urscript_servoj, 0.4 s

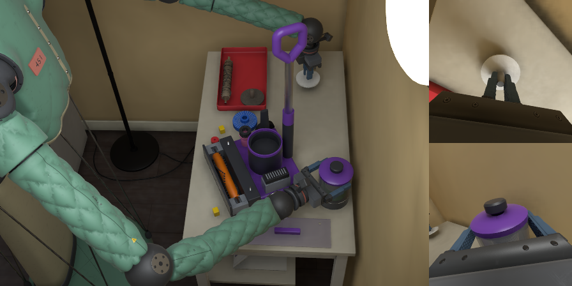R joints 42 28 -77 70 -93 -29 149, 930 -54 124, 87 50 1, 50 -87 -1, 100. L joints 47 37 -58 58 59 -75 36, 893 443 59, 0 0 -100, 34 -94 0, 15. Torso joints 864. Base. Camera 691 -1118 1652, -7 62 -78, 100 0 -8
servoj([0.7338, 0.4809, -1.3486, 1.2258, -1.6237, -0.5017, 2.6024]) # right
rq_move(24) # right
servoj([0.8221, 0.6426, -1.0161, 1.0184, 1.0380, -1.3042, 0.6262]) # left
rq_move(219) # left
set_torso([0.864])
set_base([0.000, 0.000, 0.0000])

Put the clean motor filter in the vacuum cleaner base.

servoj([0.7341, 0.4787, -1.3539, 1.2176, -1.6289, -0.5013, 2.6203]) # right
rq_move(47) # right
servoj([0.7343, 0.7751, -1.0196, 1.4082, 1.0250, -1.3866, 0.8651]) # left
rq_move(254) # left
set_base([0.000, 0.000, -0.0005])
